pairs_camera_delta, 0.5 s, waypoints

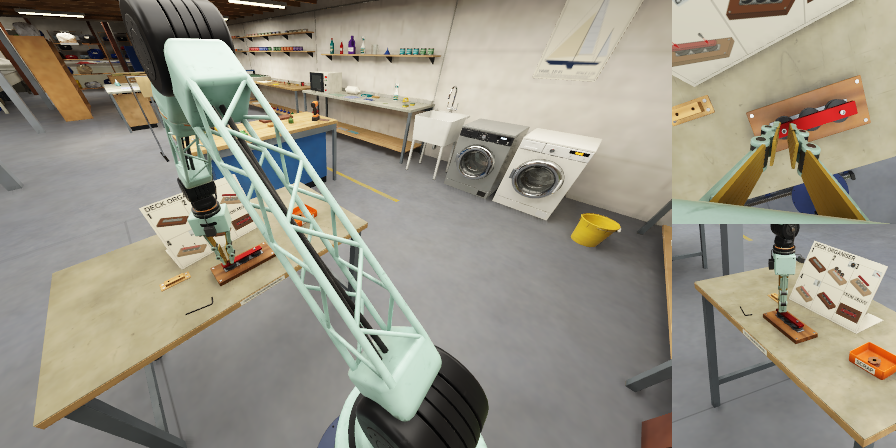R -458 143 945, 0 79 61, 96 -17 22, 17. Base. Camera 769, 0 -79 -61

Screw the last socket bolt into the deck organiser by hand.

rotation rx=+0.0 ry=+0.3 rz=+0.3 grip=-17 | base forward=+0 left=+0 turn_left=+0.0
